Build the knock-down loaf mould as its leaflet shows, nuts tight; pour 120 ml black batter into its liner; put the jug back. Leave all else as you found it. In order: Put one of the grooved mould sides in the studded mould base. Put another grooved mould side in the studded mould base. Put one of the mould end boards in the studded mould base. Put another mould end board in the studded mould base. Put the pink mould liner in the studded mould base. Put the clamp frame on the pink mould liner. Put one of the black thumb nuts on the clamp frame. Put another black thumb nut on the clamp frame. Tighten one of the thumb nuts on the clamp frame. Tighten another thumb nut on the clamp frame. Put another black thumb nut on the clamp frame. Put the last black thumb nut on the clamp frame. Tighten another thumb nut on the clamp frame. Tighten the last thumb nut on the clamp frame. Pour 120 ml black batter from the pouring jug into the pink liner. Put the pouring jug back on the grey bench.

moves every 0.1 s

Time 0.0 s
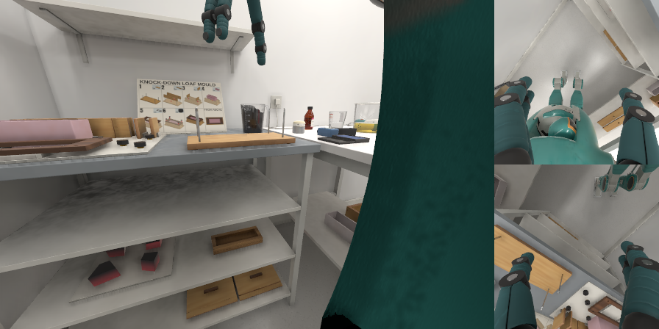C518 R499472334500600499449499414126t500425646i512574647m488574647e567441345 L451467277500600500551500586126t500575645i512426647m488426647e415421212 E440518

hold
R501496500 L501496500e499502502
R502490500e501492500 L501487499500500501500e498501504
R502480499501500501500e501484499 L502479499501500501500e500496504
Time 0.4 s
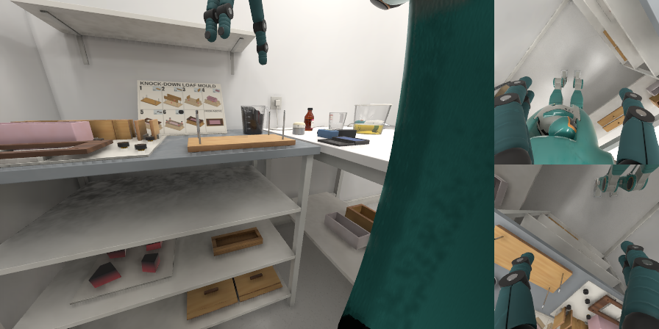C518 R500471334499600500449499414126t500425646i512574647m488574647e567443345 L452466276499600501551500586126t500575645i512426647m488426647e416425212 E440518

R500475499e501478498 L501477500e502492503
R500481500e502476497 L499484500e502495503
R499492502500500499500e502481497 L498494501499500499500e500502503
R498500502e500493501 L498502501e499506503
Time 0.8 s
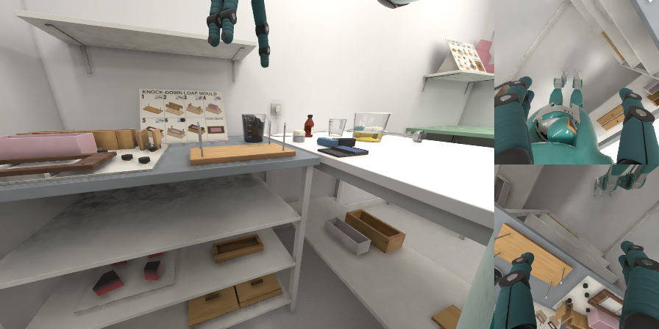C518 R500474334499600500449500414126t500425646i512574647m488574647e569443343 L453469276500600501551499586126t500575645i512426647m488426647e417432213 E440518

R499503501e498501502 Le498507503
R500500500500501500500e499503502
Re501500501
hold
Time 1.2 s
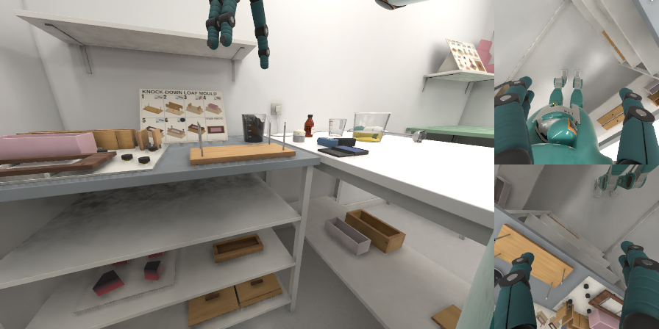C518 R500474334500600500449500414126t500425646i512574647m488574647e569443343 L453469276500600501551499586126t500575645i512426647m488426647e417433213 E440518

E572500
hold
hold
hold
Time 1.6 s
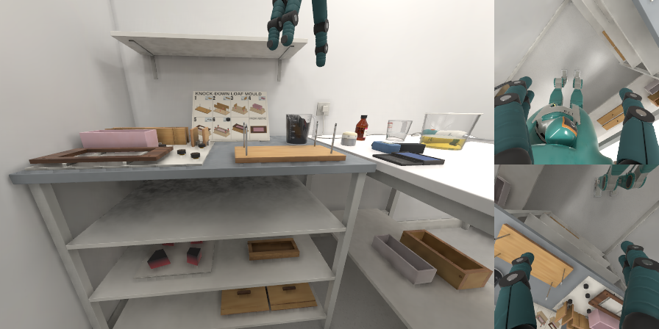C518 R524474331500600500431500428126t500425646i512574647m488574647e593443324 L465470285500600501569499572126t500575645i512426647m488426647e416433232 E453518

hold
hold
E507494
E525479
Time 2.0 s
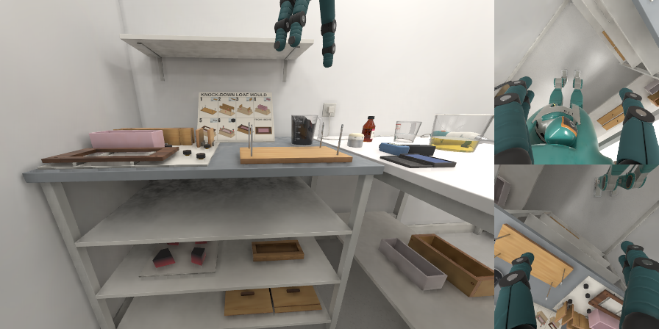C517 R528474330499600500428500431126t500425646i512574647m488574647e597443321 L467470286500600501572499570126t500575645i512426647m488426647e416433235 E455517

R500500500 E544464
E548461
hold
hold
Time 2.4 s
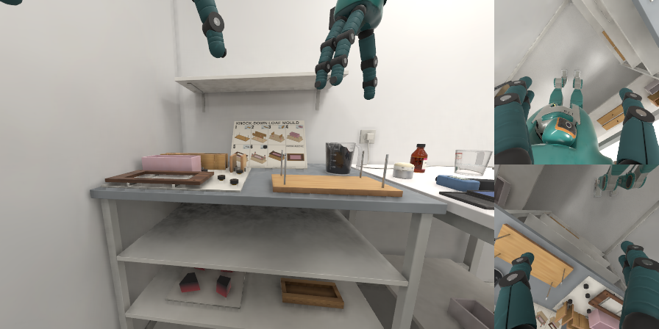C510 R544477324499600500418500443126t500425646i512574647m488574647e610446304 L477473291500600501582499557126t500575645i512426647m488426647e418436249 E464510

hold
hold
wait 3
B501500499
B503500494
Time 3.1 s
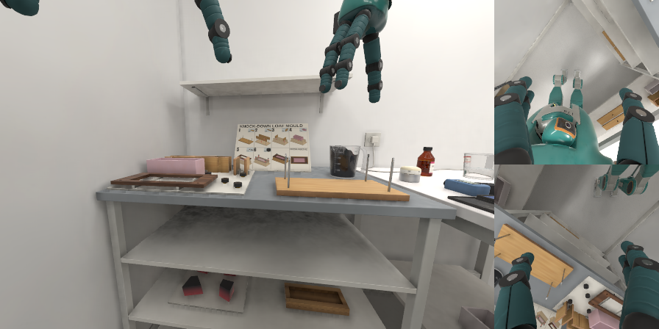C509 R546478323500600500417500445126t500425646i512574647m488574647e612446302 L478473291500600501583499556126t500575645i512426647m488426647e418437250 E466509

B507499486
B512499477
B517498468
B522497459
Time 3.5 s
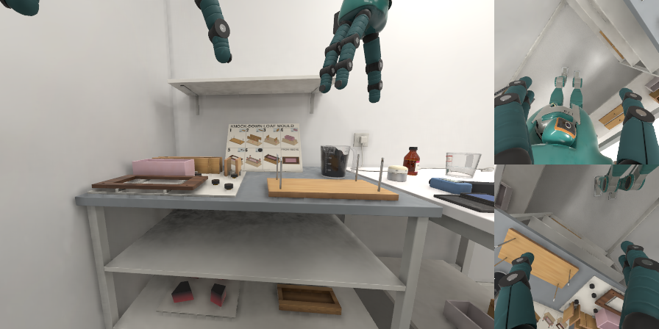C509 R546478323499600500417500445126t500425646i512574647m488574647e612446302 L478473291500600501583499556126t500575645i512426647m488426647e418437251 E466509

B526497451
B529496444
B532495438
B535495433
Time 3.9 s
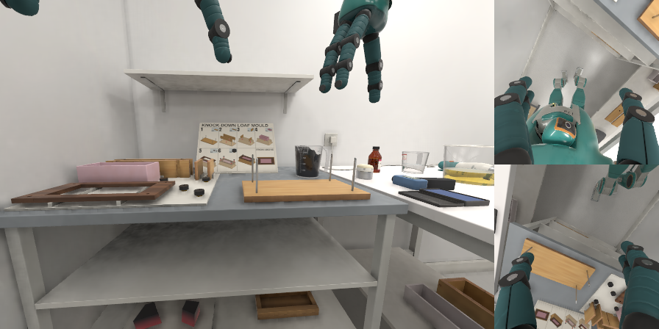C509 R546478323499600500417500445126t500425646i512574647m488574647e612446302 L478473291500600501583499556126t500575645i512426647m488426647e419437251 E466509

B538495427
B540494423
B541493421
B542493418
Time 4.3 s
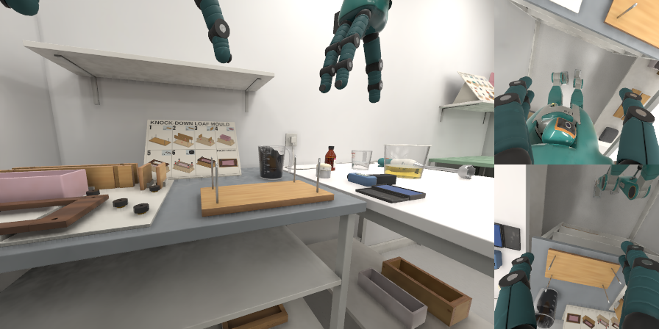C509 R546478323499600500417500445126t500425646i512574647m488574647e612446302 L478473291500600501583499556126t500575645i512426647m488426647e419437251 E466509

B542493418
B543493417
B542494419
B541494422
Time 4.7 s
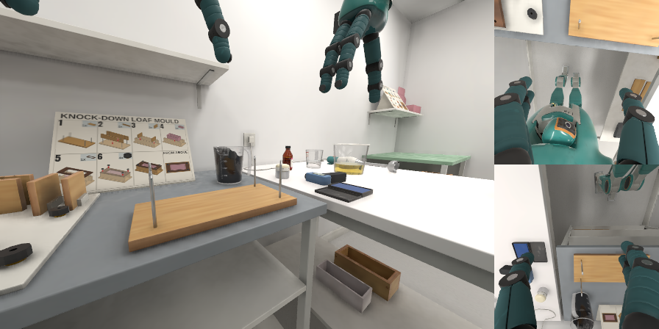C509 R546478323499600500417499445126t500425646i512574647m488574647e612446302 L478473291500600501583500556126t500575645i512426647m488426647e419437250 E466509

B539494425
B537494428
B534495433
B531496440
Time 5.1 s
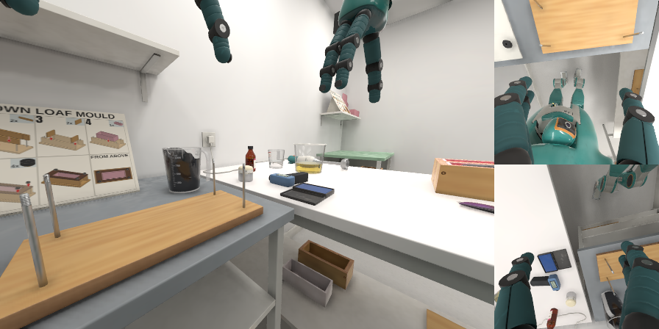C509 R546478323499600500417499445126t500425646i512574647m488574647e612446302 L478473291500600500583500556126t500575645i512426647m488426647e419437250 E466509

L501500499500500500500 B528497446
B524497453
B520497461
B516498470
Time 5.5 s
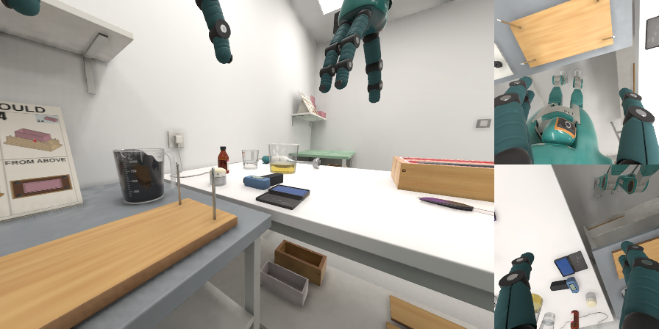C509 R546478323499600500417499445126t500425646i512574647m488574647e612446302 L478473291500600500583500556126t500575645i512426647m488426647e419437250 E466509

L500499499 B512499478
B507500487
hold
hold
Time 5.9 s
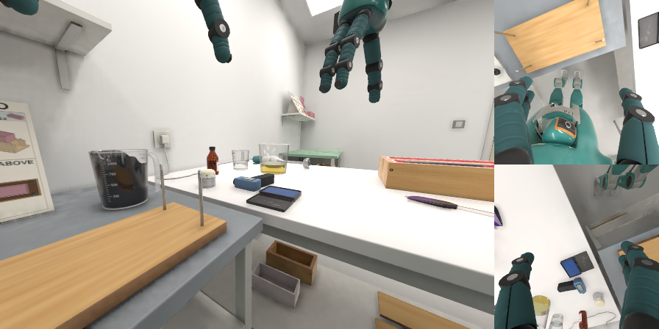C509 R546478323499600500417499445126t500425646i512574647m488574647e612446302 L478473291500600500583500556126t500575645i512426647m488426647e419437250 E466509

hold
hold
hold
E505499
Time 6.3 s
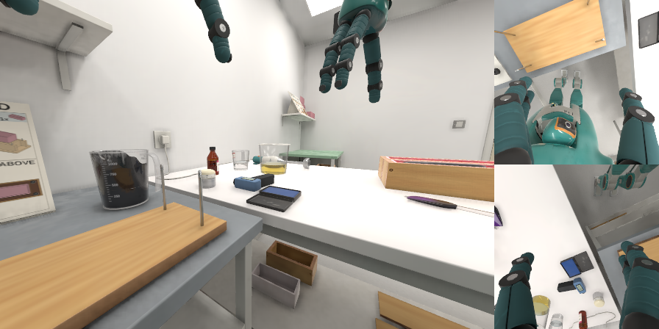C509 R546478323500600500417500445126t500425646i512574647m488574647e612446302 L478473291500600500583500556126t500575645i512426647m488426647e419437250 E466509

E524499
E554500
E587500
E611500
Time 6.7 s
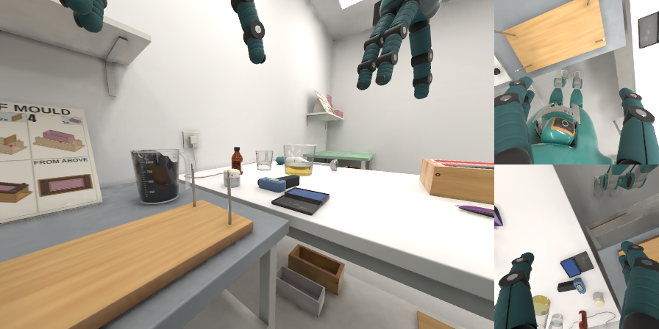C509 R562478313500600500408500461126t500425646i512574647m488574647e624446280 L490473294500600500592500540126t500575645i512426647m488426647e424437265 E476509

E619500
E608500
E579500
hold
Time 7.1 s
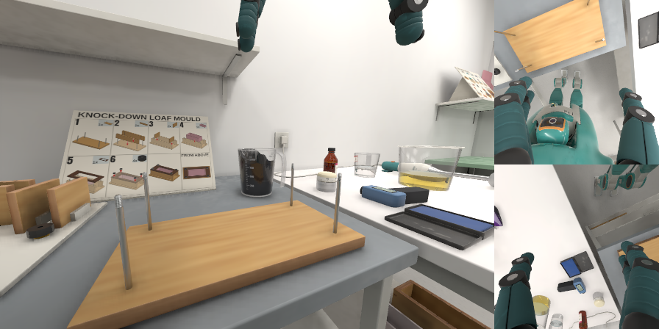C509 R594478275500600500400500507126t500425646i512574647m488574647e634446218 L521473291500600500600500494126t500575645i512426647m488426647e449437295 E503509

hold
hold
hold
hold
hold
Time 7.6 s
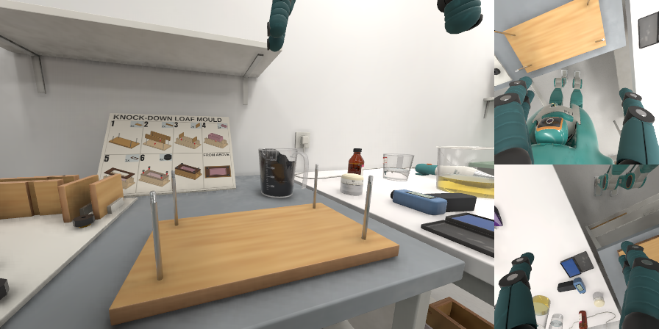C509 R597478269500600500401500513126t500425646i512574647m488574647e633446209 L525473290500600500599500487126t500575645i512426647m488426647e453437298 E507509

hold
L478504505500493500500t500492500i500508500m500508500e474492500
L456508510500486500500t500488500i500512500m500512500e451492501
L446509512500482500500t500489500i500511500m500511500
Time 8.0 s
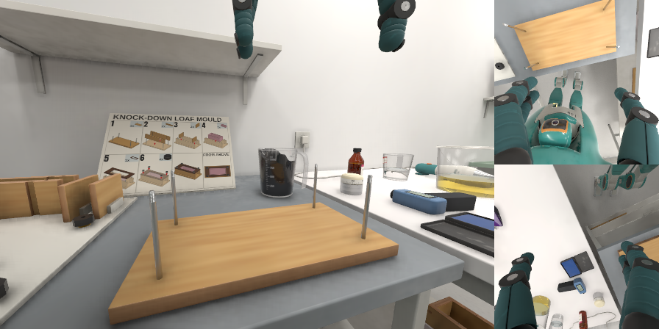C509 R597478269499600500401499513126t500425646i512574647m488574647e633446209 L513475293500600501600500500113t500566646i512436647m488436647e443435298 E507509

L446509511499482500500t500491500i500511500m500511500
L447509512499483500500t500493500i500511500m500511500
L448509512500483500500t500494500i500511500m500511500
L448509511500483501500t500494500i500511500m500511500
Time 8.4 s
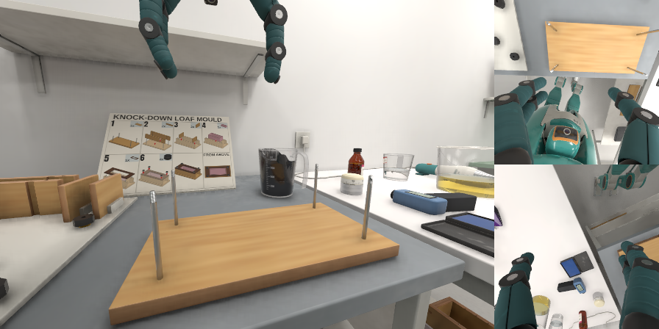C509 R597478269499600500401499513126t500425646i512574647m488574647e633446209 L490479298501600501596499527091t500557646i512449647m488449647e419438297 E507509

L447509511499483501500t500494500i500511500m500511500
L448509511499483501500t500493500i500511500m500511500
L448510512500482501500t500492500i500511500m500511500e454506476
L448509512500483501500t500491500i500512500m500512500e456504472
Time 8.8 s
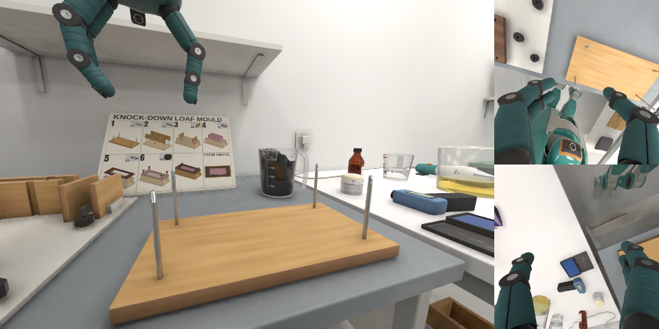C509 R597478269499600500401499513126t500425646i512574647m488574647e633446209 L468483303500600501586499551069t500548646i512462647m488462647e398441288 E507509

L448509511500483500500t500491500i500512500m500512500
L448509511500483500500t500491500i500512500m500512500
L448509512500483501500t500490500i500507500m500507500
L448509512500483501500t500489500i500506500m500506500
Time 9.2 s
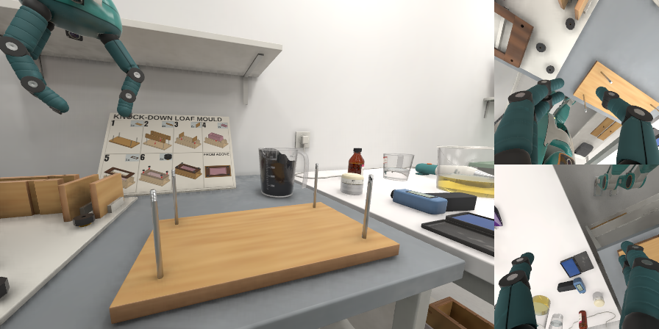C509 R597477269500600500401499513126t500425646i512574647m488574647e633446210 L445487309500600500570500571046t500537646i512474647m488474647e382444275 E507509

L447510512500482501500t500488500i500505500m500505500
L447509512500483500500t500494499i500502499m500502499
L448509512500483500500t500493498i500507498m500507498
L448509512500483501500t500496500i500501500m500501500
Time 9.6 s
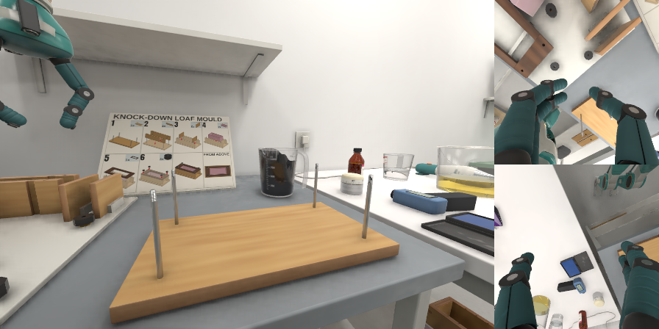C509 R597477269500600500401499513126t500425646i512574647m488574647e633446210 L422491314501600500549500587030t500526645i512480646m488480646e372447262 E507509

L448509511500483501500t500495499i500503500m500503500
L448509511500483501500t500489497i500507498m500507498
L448509512500483501500t500499500i500499500m500499500
L448509512501483501500
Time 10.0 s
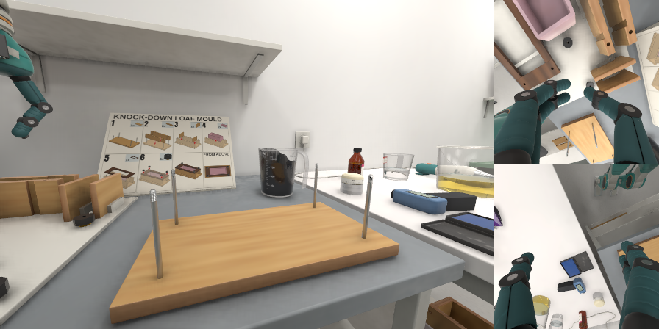C509 R597477269500600500401499513126t500425646i512574647m488574647e633446210 L400495319500600500526500597021t500520644i512482645m488482645e367448253 E507509

L447510512501482501500t500504502
L447510511500482500500
L447509511500483500500
L448509512500483501500
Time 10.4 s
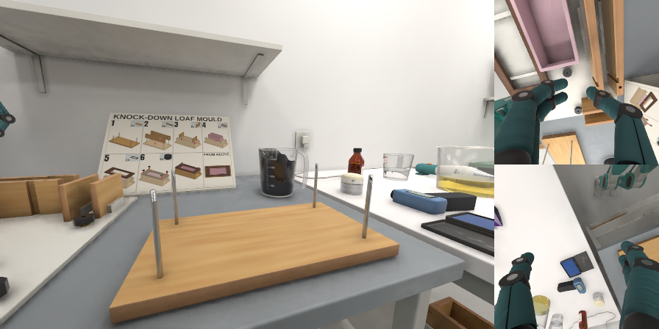C509 R597477269500600500401500513126t500425646i512574647m488574647e633446210 L377499324501600500499500600027t500523646i512479646m488479646e366449250 E507509

L449509512501483501500
L452511511501484501500
L457513509500485501500
L473518506500490501500e502503508
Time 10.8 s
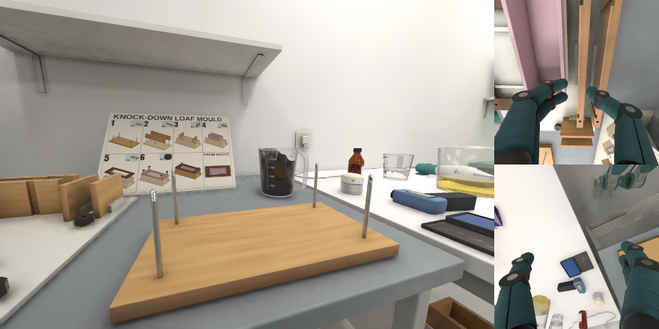C509 R597477269500600500401500513126t500425646i512574647m488574647e633446210 L357505329501600500476501597027t500523646i512479646m488479646e367452254 E507509

L488521503
L497516501
L499510500
hold
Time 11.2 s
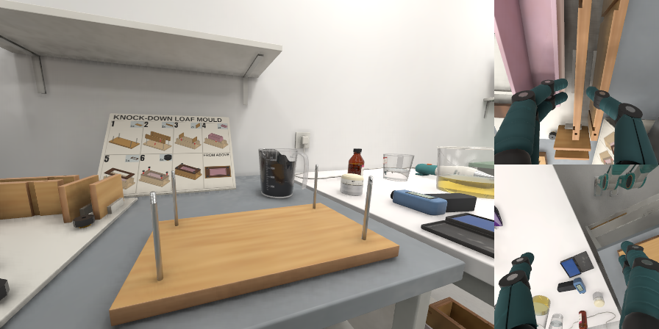C509 R597478269500600500401500513126t500425646i512574647m488574647e633446209 L355511329500600500475500597027t500523646i512479646m488479646e367453255 E507509

hold
hold
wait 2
L501512503
L502523506
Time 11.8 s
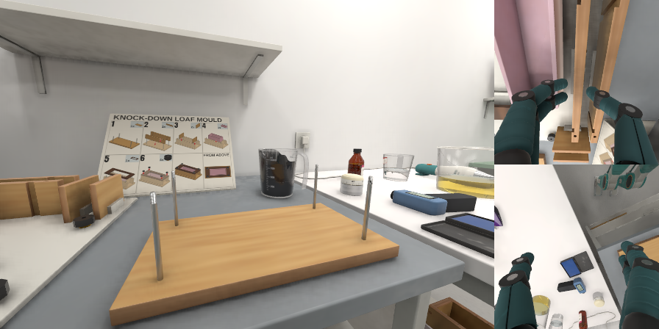C509 R597478269500600500401500513126t500425646i512574647m488574647e633446209 L356512330500600500475500597027t500523646i512479646m488479646e367453255 E507509

L502527505
L500521502
L500512499
L500504499
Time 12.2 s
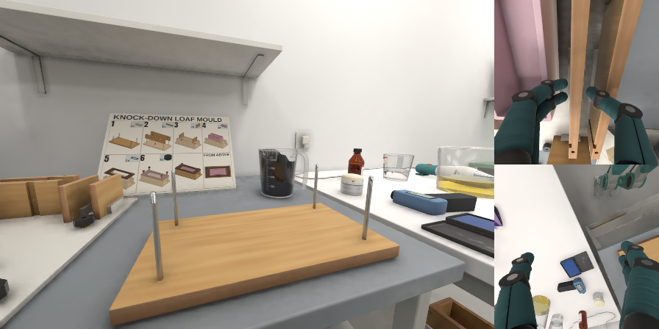C509 R597478269500600500401500513126t500425646i512574647m488574647e633446209 L356522331500600500475500597027t500523646i512479646m488479646e367455257 E507509

hold
Lt500496500i500503500m500503500
Lt500495500i500509500m500509500
Lt500495500i500504500m500504500
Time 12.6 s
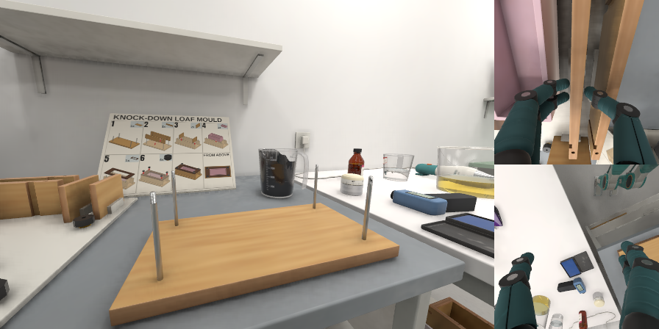C509 R597478269500600500401500513126t500425646i512574647m488574647e633446209 L356522331500600500475500597019t500519646i512483646m488483646e367455257 E507509

Lt500495500i500504500m500504500
Lt500495500i500504500m500504500
Lt500496498i500503499m500503499
Lt500488494i500510496m500510496
Lt500480490i500515493m500515493
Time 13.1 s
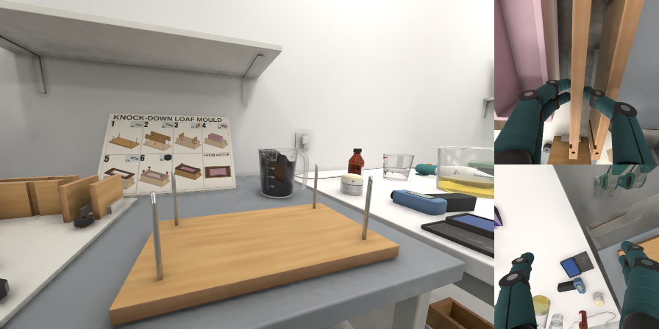C509 R597478269500600500401500513126t500425646i512574647m488574647e633446209 L356522331500600500475500597014t500516645i512485646m488485646e367455257 E507509

Li500515494m500515494
Lt500480490i500516493m500516493
Lt500479490
hold
Li500517493m500517493
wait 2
L500498500
hold
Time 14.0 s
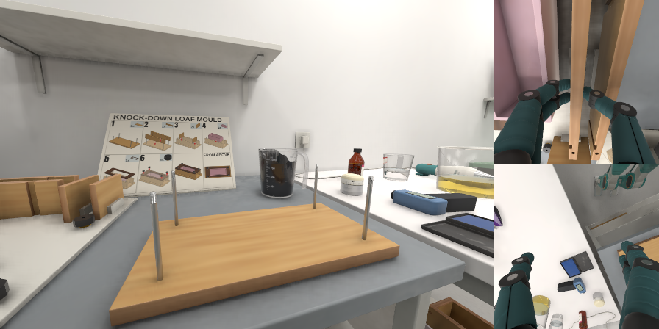C509 R597478269500600500401500513126t500425646i512574647m488574647e633446209 L356522331500600500475500597012t500515645i512486646m488486646e367455257 E507509

hold
hold
L500487500
L500474500
L501461499
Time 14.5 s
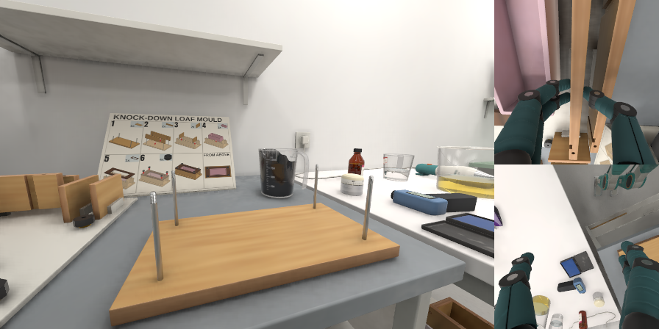C509 R597478269500600500401500513126t500425646i512574647m488574647e633446209 L356516331500600500475500597012t500515645i512486646m488486646e367454257 E507509

L502453498
L502449496
L504452494
L513463496
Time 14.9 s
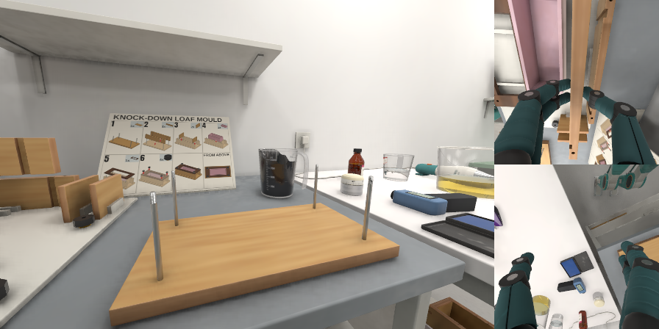C509 R597478269500600500401500513126t500425646i512574647m488574647e633446209 L357496329500600500475500597012t500515645i512486646m488486646e368451256 E507509

L526476499
L541488500
L551496500
L555499500e503496503
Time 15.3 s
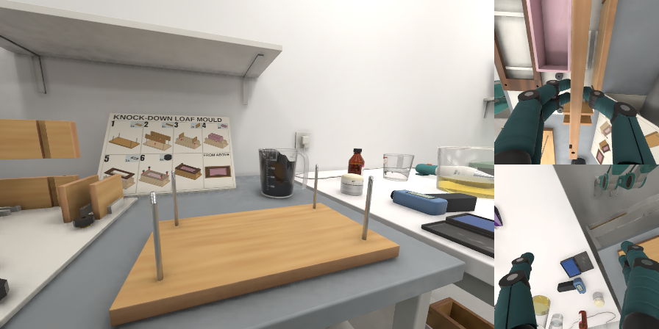C509 R597478269500600500401500513126t500425646i512574647m488574647e633446209 L373490329499600500475500597012t500515645i512486646m488486646e368449256 E507509

L556499500
L555499500
L556500500
L555500501
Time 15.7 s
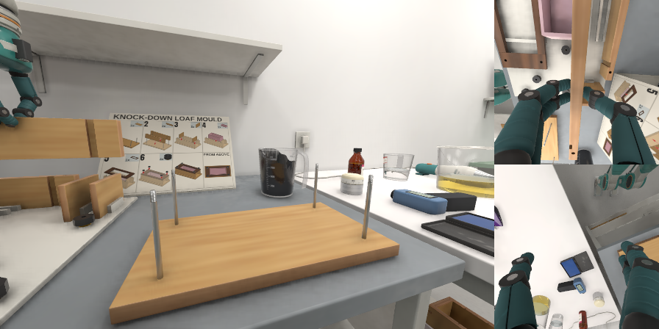C509 R597477269500600500401500513126t500425646i512574647m488574647e633446210 L397489328499600500475500597012t500515645i512486646m488486646e370448260 E507509

L556499501
L555499500
L555499500e517496524
L555499500
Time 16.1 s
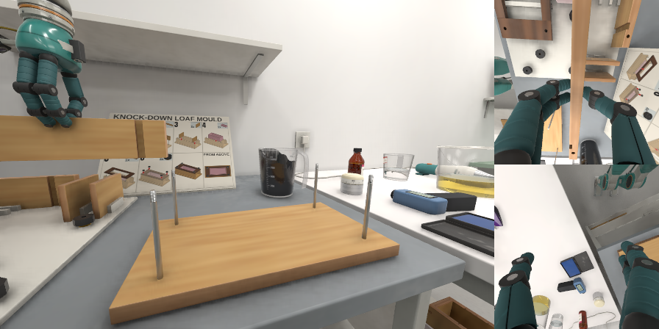C509 R597477269500600500401500513126t500425646i512574647m488574647e633446209 L420489328499600500475500597012t500515645i512486646m488486646e376448270 E507509

L555499500
L554500500
L555499500
L556499500
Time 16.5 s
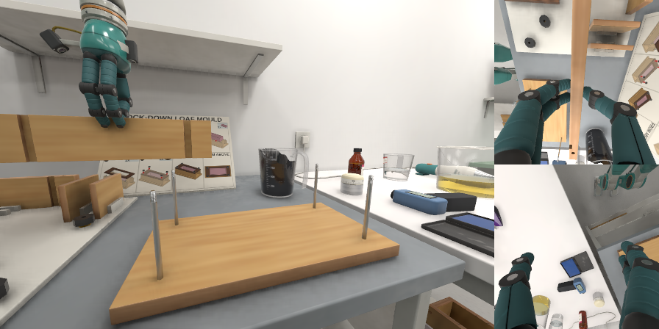C509 R597478269500600500401500513126t500425646i512574647m488574647e633446209 L444489328500600500475500597012t500515645i512486646m488486646e387447282 E507509

L556499500
L555499500
L554499500e539494522
L554499500
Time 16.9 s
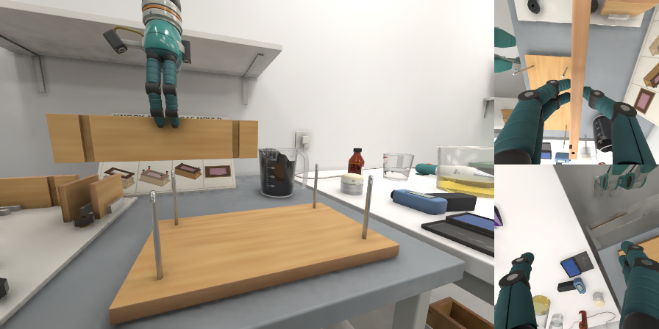C509 R597478269500600500401500513126t500425646i512574647m488574647e633446209 L468490328500600500475500597012t500515645i512486646m488486646e403446293 E507509

L555499500t500480491
L555500500
L553500500
L547501500
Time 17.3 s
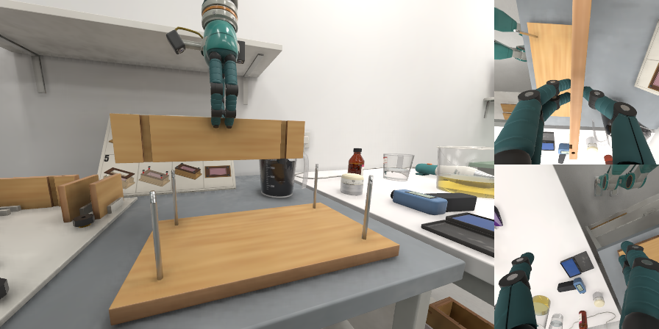C509 R597478269500600500401500513126t500425646i512574647m488574647e633446209 L489490328500600499475500597012t500515645i512486646m488486646e423445300 E507509

L537503500
L523502500
L512500500
hold
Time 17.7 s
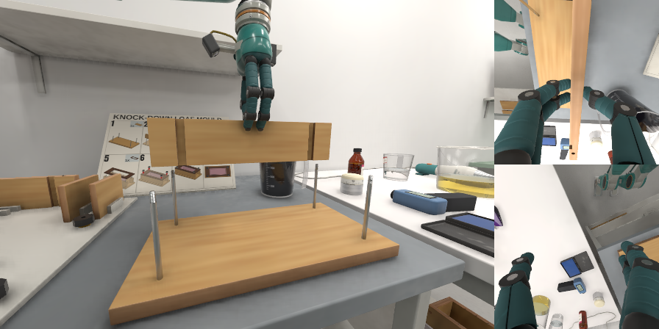C509 R597478269500600500401500513126t500425646i512574647m488574647e633446209 L503491328500600500475500597012t500515645i512486646m488486646e434446302 E507509

hold
hold
hold
Lt500481491i500516493m500516493
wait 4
L500500500
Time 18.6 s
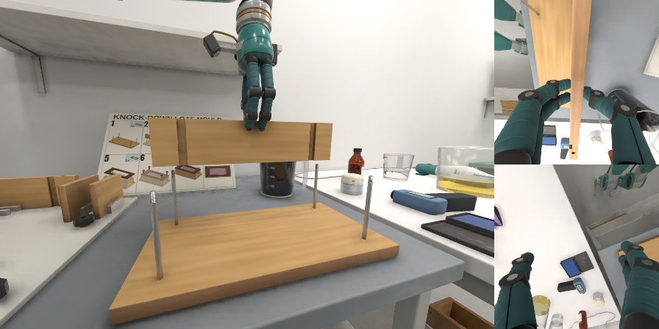C509 R597478269500600500401500513126t500425646i512574647m488574647e633446209 L503491328500600500475500597012t500515645i512486646m488486646e434446302 E507509

hold
hold
hold
L501501501
L502502503
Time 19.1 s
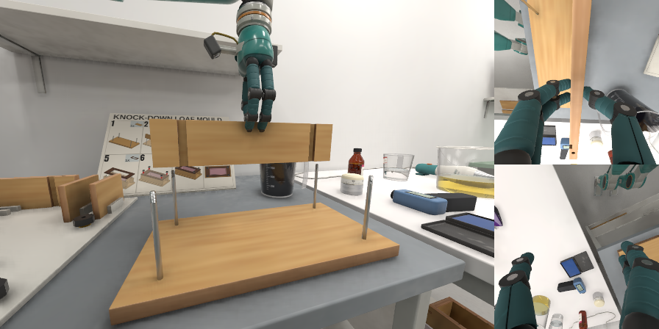C509 R597478269500600500401500513126t500425646i512574647m488574647e633446209 L504492328500600500475500597012t500515645i512486646m488486646e434446302 E507509

L501503503
L500503501
L500505500
L500506500
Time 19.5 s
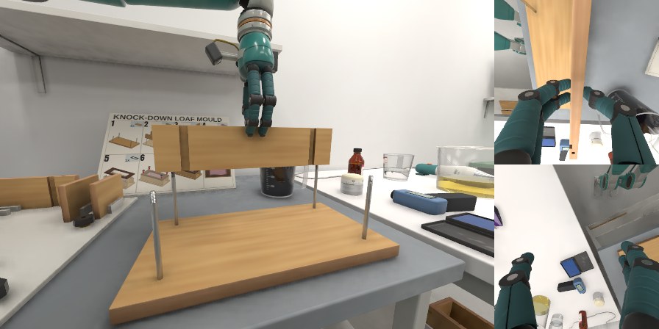C509 R597478269500600500401500513126t500425646i512574647m488574647e633446209 L504494329500600500475500597012t500515645i512486646m488486646e434447303 E507509

L500504500
hold
hold
L500509500
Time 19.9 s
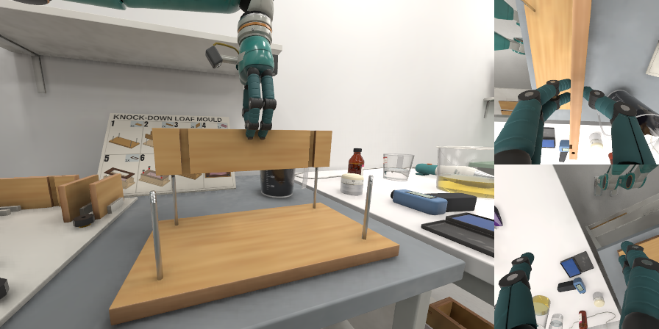C509 R597478269500600500401500513126t500425646i512574647m488574647e633446209 L504495329500600500475500597012t500515645i512486646m488486646e434448303 E507509

L500520500
L500526499
L500524500
L499524500
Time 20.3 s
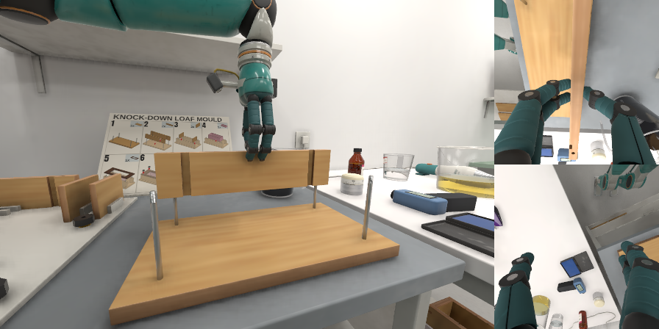C509 R597478269500600500401500513126t500425646i512574647m488574647e633446209 L504506329500600500475500597012t500515645i512486646m488486646e433453304 E507509

L500524499
L500523500499501500500
L500522500
L500517500500500500500
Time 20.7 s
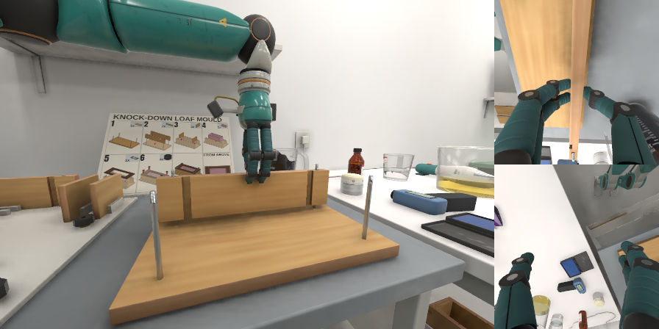C509 R597478269500600500401500513126t500425646i512574647m488574647e633446209 L504516329500600499476501597012t500515645i512486646m488486646e432458305 E507509

L500511499
L500505499
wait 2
L500501500t500486494i500512495m500512495
Lt500495498i500504498m500504498
Lt500501500i500499500m500499500
Lt500502500i500498500m500498500
